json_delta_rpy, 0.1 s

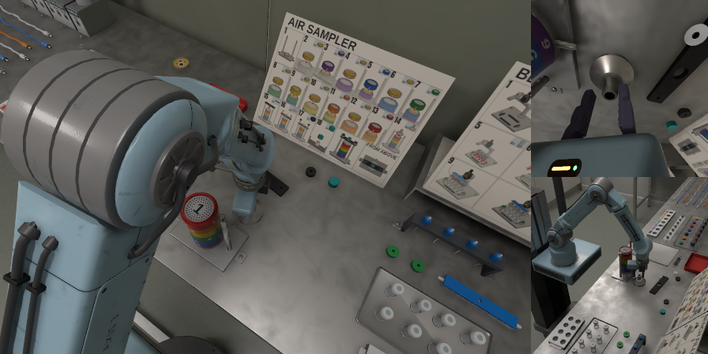R 537 59 53, 0 0 -100, 92 39 0, 35. Base. Camera 285 -125 664, 45 26 -86, 55 -83 4

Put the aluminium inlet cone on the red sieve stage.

{"arm": {"position": {"x": -0.9, "y": -0.6, "z": -0.5}, "grip": 0.22}}
